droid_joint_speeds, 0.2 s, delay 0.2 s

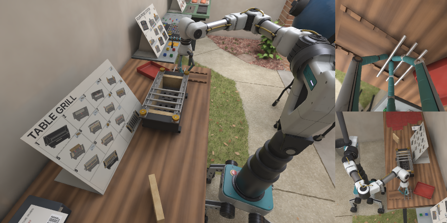R joints 98 61 -97 109 88 -88 37, 574 -351 876, 0 -5 -100, 99 17 -1, 12, tips 0 -17 200, 5 6 199, -10 6 198. Torso joints 294. Base. Camera 362 583 1462, 22 -68 -70, -94 -34 3

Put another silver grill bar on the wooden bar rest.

[0.07, 0.00, 0.05, 0.00, 0.07, -0.10, -0.01, 0.86, 0.000, 0.009, 0.000, 0.005, -0.001, 0.000, -0.007, 0.000, 0.001, 0.000, 0.000, 0.000, 0.00]
